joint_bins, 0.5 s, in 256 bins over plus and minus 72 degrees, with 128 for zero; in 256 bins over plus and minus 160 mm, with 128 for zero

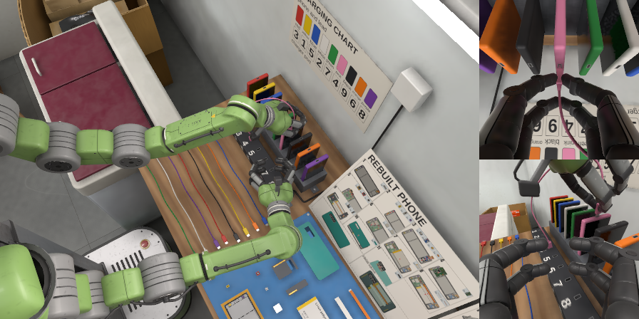R joints 12 2 64 23 104 -94 31, 649 -74 161, 39 89 -24, 92 -40 0, 24, tips 18 -20 131, 18 20 131, -18 19 130, -18 -20 130. L joints -22 34 31 50 9 -84 -46, 777 -12 202, 72 -2 -70, 2 100 -1, 1, tips 18 8 146, 18 -9 146, -18 -4 145, -18 5 145. Torso joints 728. Base. Camera 366 -433 1172, 19 37 -91, 87 -49 -2

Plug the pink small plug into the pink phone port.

128 129 127 127 128 128 128 49 128 128 128 128 128 128 128 128 128 128 128 128 128 127 126 127 126 133 127 0 128 128 128 128 128 128 128 128 128 128 128 128 128 128 128 128
